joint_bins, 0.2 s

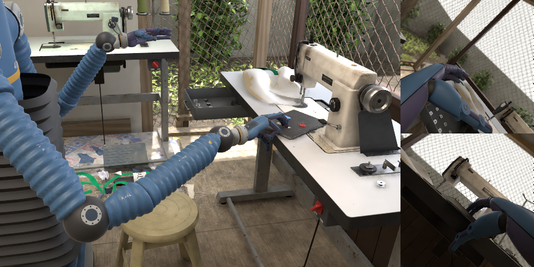R joints 44 31 -39 91 -15 -22 58, 956 -176 735, 77 20 -60, 58 16 80, 88, tips 15 -3 142, 24 99 141, 6 100 142, -9 32 70. L joints 11 22 11 142 10 -52 106, 630 340 988, 83 -55 6, -55 -83 -3, 116, tips 15 27 139, 23 -111 142, 6 -111 142, -11 -111 137. Torso joints 238. Camera 417 -1347 1345, 20 88 -43, 98 -21 3

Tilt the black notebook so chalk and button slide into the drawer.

122 131 130 135 120 128 134 153 128 128 128 128 128 128 128 128 128 128 128 127 128 128 128 128 128 128 128 255 128 128 128 128 128 128 128 128 128 128 128 128 128
